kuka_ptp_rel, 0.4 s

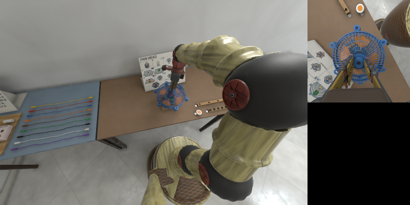R joints 3 -9 28 103 0 58 114, 484 -24 207, 0 0 -100, -89 45 0, 35. Torso joints 116. Base. Camera 42 181 792, 51 -8 -86, -15 -99 0

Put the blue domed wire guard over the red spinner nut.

PTP_REL {A1 0.39, A2 -0.39, A3 0.44, A4 0.66, A5 0.47, A6 -1.21, A7 0.35}
GRIP(0.4)
